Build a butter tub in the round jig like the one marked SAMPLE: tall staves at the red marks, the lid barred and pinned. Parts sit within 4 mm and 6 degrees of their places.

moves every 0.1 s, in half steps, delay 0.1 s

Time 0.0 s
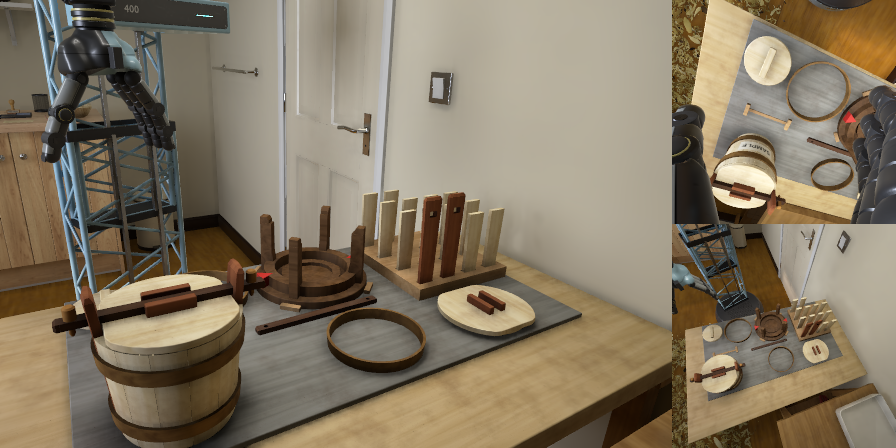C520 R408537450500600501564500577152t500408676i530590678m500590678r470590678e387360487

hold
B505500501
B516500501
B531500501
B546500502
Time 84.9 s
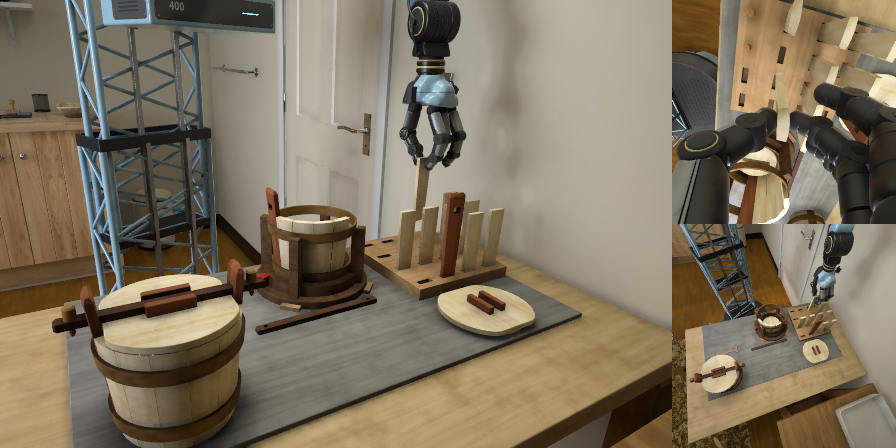C520 R551549510502600499567498425007t500483676i530537678m500513677r470536678e515384566

R402460424504470505500e472448421
R402464424504472505500e472452421
R402466424504472505500e471458425
R402466426502472506500
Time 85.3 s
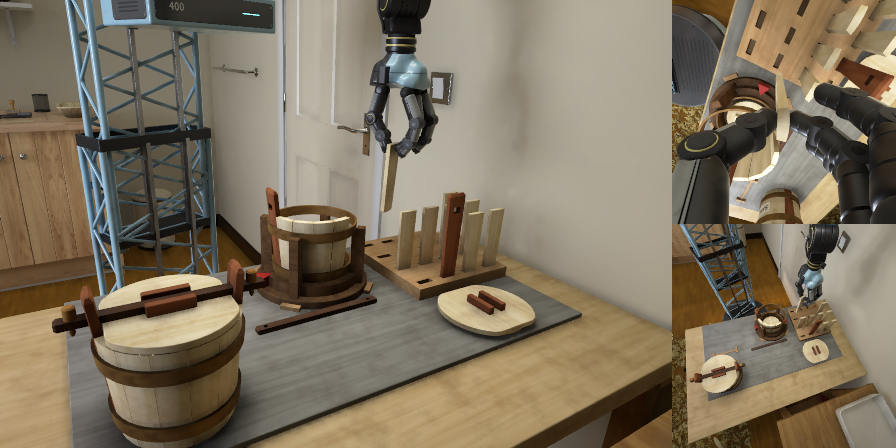C520 R531540495500600501581501442007t500483676i530537678m500513677r470536678e509372549

R405468429502474506500
R420470437502478506500
R437480451501482504500
R467500470499490504500
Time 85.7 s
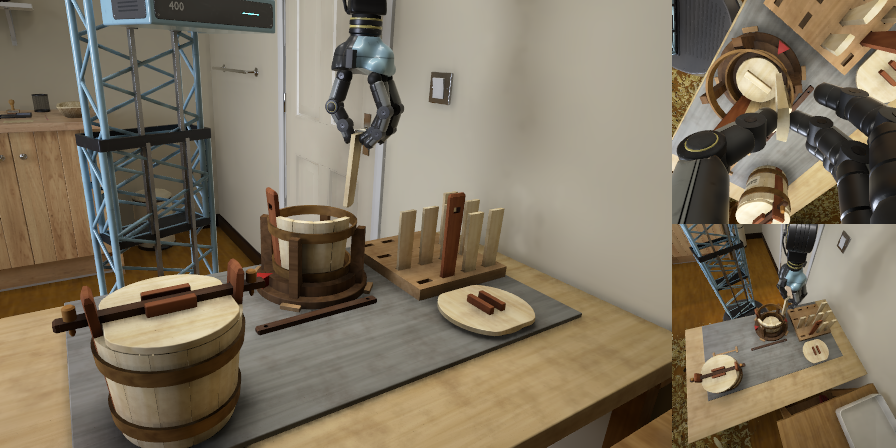C520 R512534480497600502591504458007t500483676i530537678m500513677r470536678e501364534

R487524485499496502500e515522486
R508554492
R514580492
R516590491
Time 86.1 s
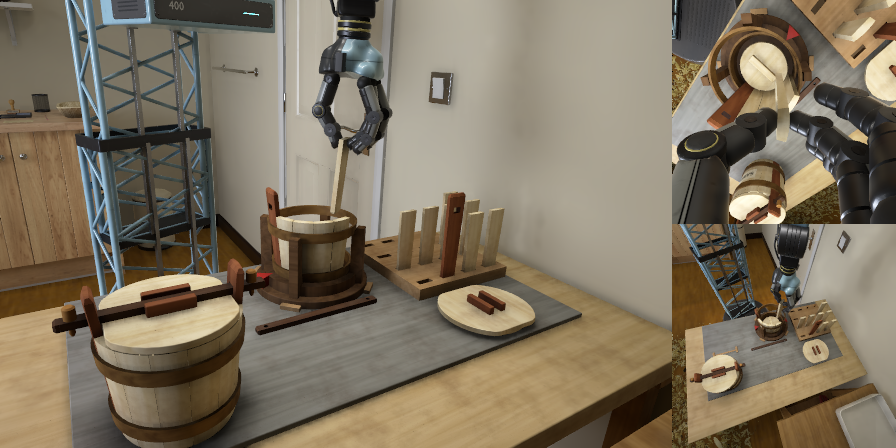C520 R508538476496600502593505463007t500483676i530537678m500513677r470536678e503367529

R515586494500500500500e532568460
R513564496
R510540497
R504518499
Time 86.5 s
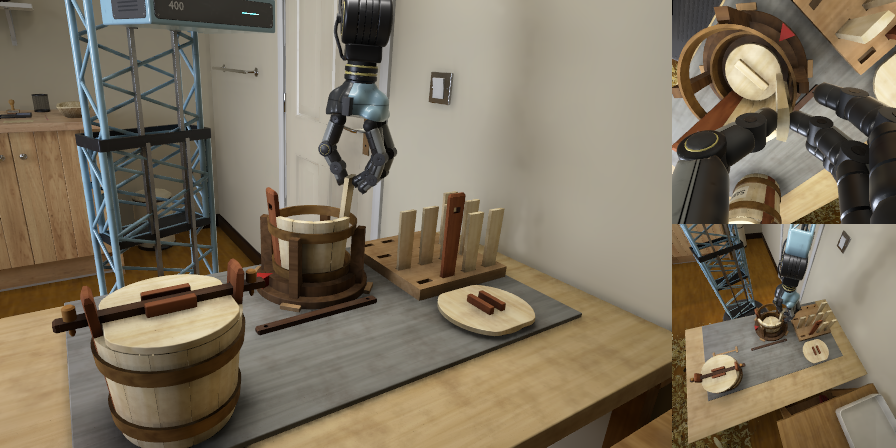C520 R512555475494600502593506463007t500483676i530537678m500513677r470536678e510381521

hold
hold
hold
R500508494
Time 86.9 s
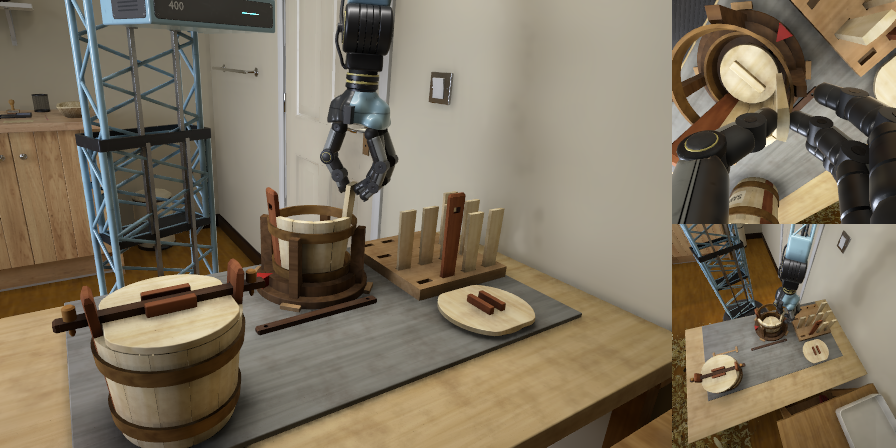C520 R512558475495600502593505463007t500483676i530537678m500513677r470536678e510382519

R499518490501500498500
R501528487501498498500
R499534490
R498536494
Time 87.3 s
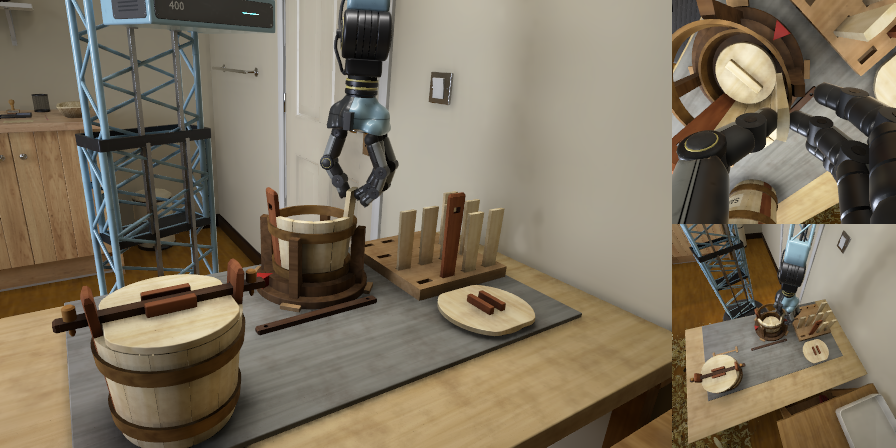C520 R512560473496600502593505463007t500483676i530537678m500513677r470536678e510385515

R500534500e505528480
R498532501e506528484
R496530501
R498526501
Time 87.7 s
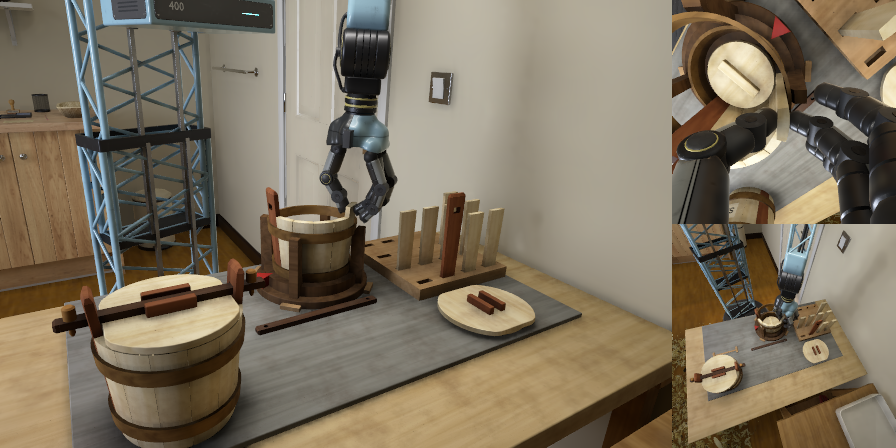C520 R512568473496600503593505464007t500483676i530537678m500513677r470536678e511391511

R498522501
R499512498
hold
hold
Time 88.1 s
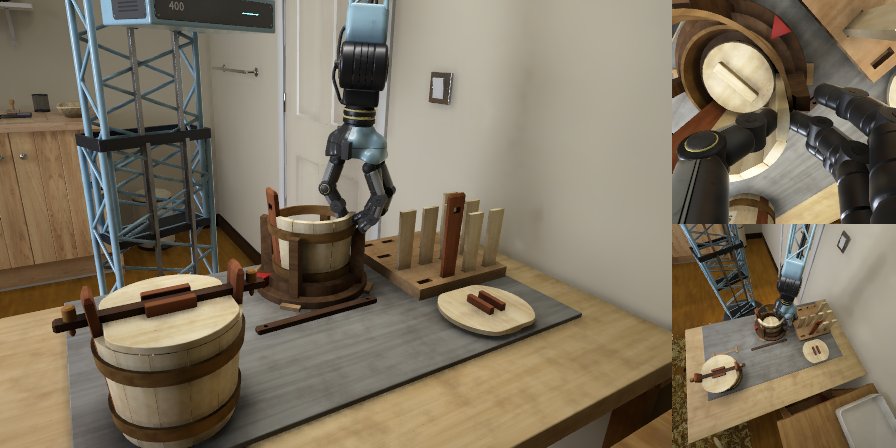C520 R512573473496600502593505464007t500483676i530537678m500513677r470536678e511394508

Rt500490500m500505499
Rt500492498
Rt500494497m500505499
R500500500t500492499m500506500
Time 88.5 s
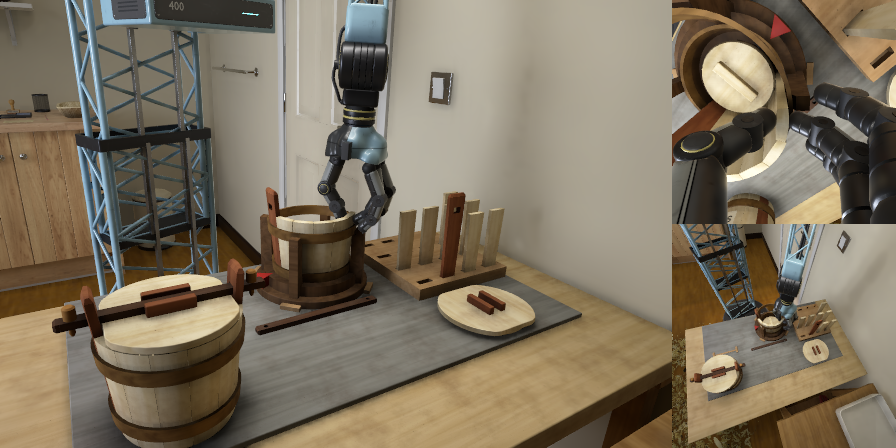C520 R512573473496600502593504464014t500478676i530537678m500515676r470536678e511394508

Rt500495501m500508501
Rt500497502m500509502
Rt500500501
Rm500503501
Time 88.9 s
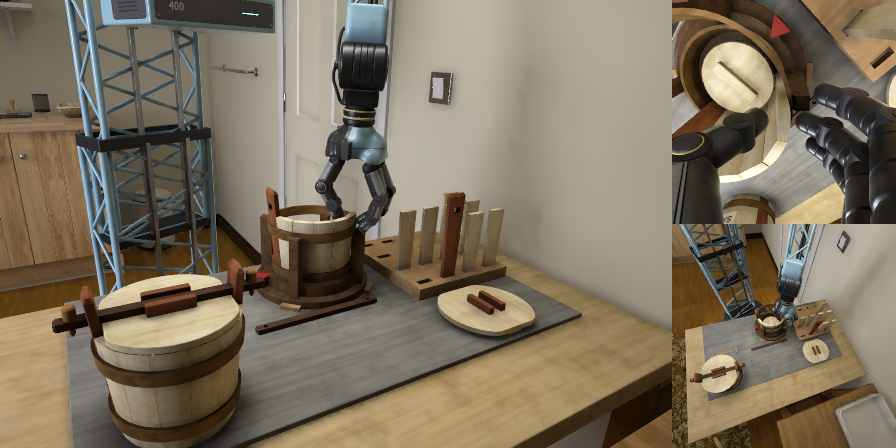C520 R512573473496600502593504464028t500472675i530537678m500523677r470536678e511394508

hold
hold
R500486500
R502470499
R506450500502504499500
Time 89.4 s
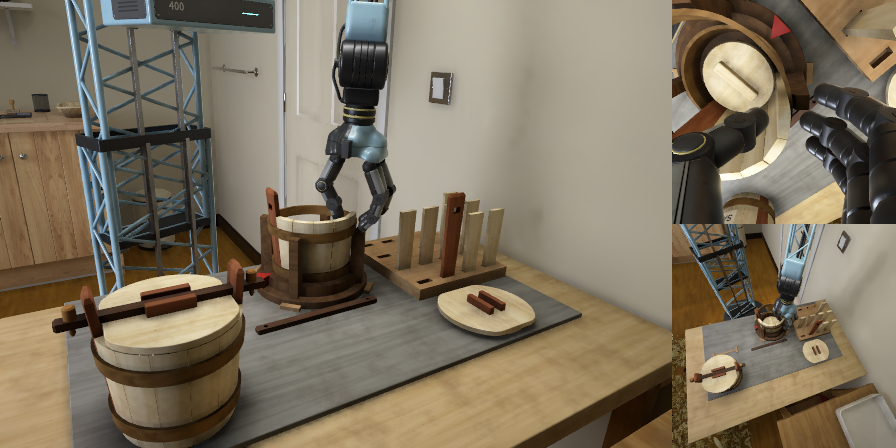C520 R512571473496600502593504464030t500473676i530537678m500526678r470536678e511393508

R510444507500508500500
R532456526499514498500e510472564
R555476549499518498500
R582488571499522498500
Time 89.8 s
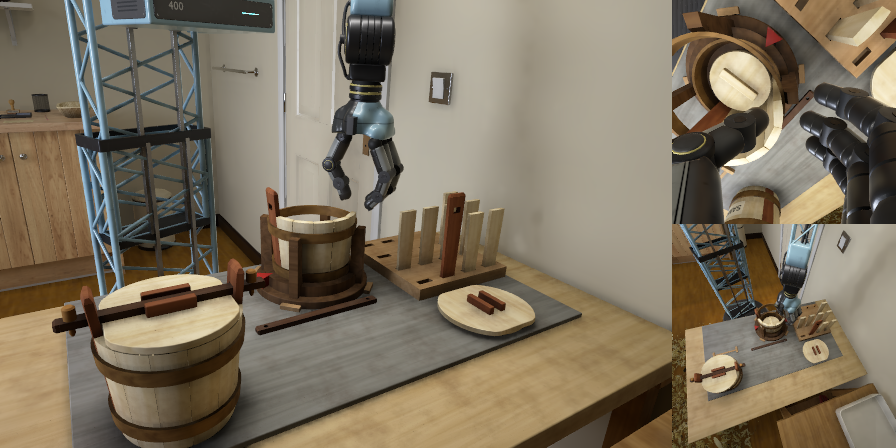C520 R517562476498600503590503457030t500473676i530537678m500526678r470536678e511386516

R595490581498524499500
R599490588497526497500e528514623
R601490588497528497500e522518625
R601492588497528497500e517522620
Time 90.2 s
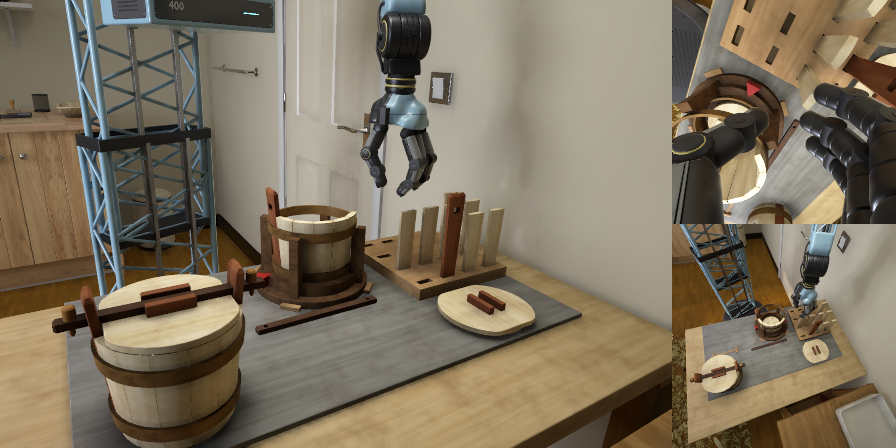C520 R536559493500600502581501441030t500473676i530537678m500526678r470536678e517387538

R603492587497526497500e511524615
R601490588497526497500e506528612
R599490588497526497500e502530610
R593494582497526497500e500536598
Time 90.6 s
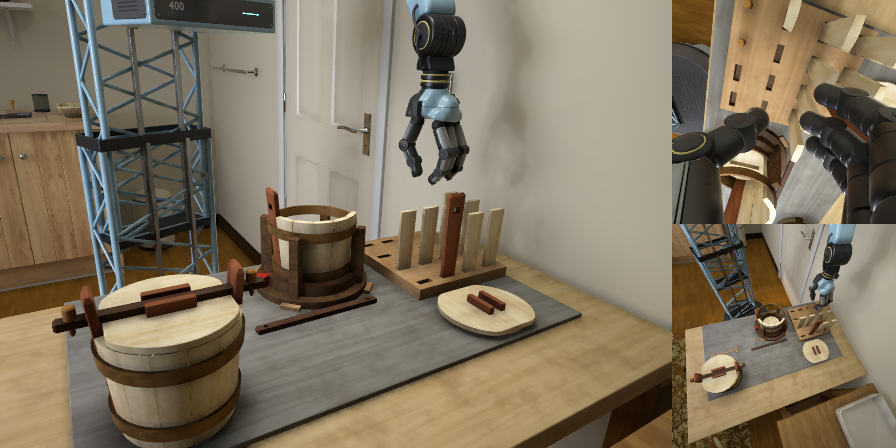C520 R557558511501600499568499427030t500473676i530537678m500526678r470536678e519393563

R583504572497524497500e500542583
R558530550497522497500e507552554
R533556528497520497500e512560530
R513568511499514496500e516558506
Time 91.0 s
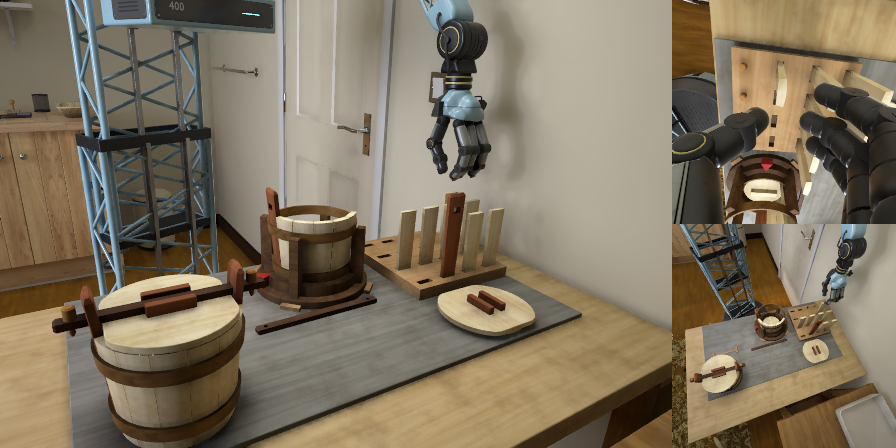C520 R573561524502600496554496416030t500473676i530537678m500526678r470536678e520402581

R502564501499508496500
R499550498499504498500
R498536499
R499520498
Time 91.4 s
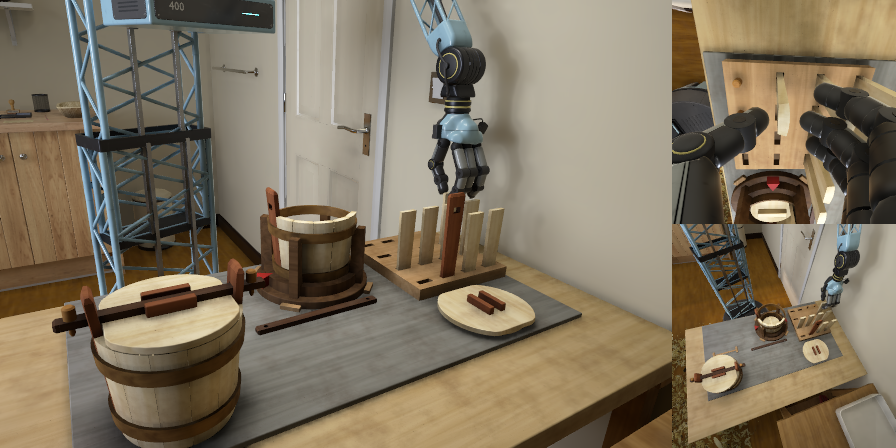C520 R574573525502600496549495413030t500473676i530537678m500526678r470536678e523413582

hold
hold
R498498499
Rt500509500m500495501
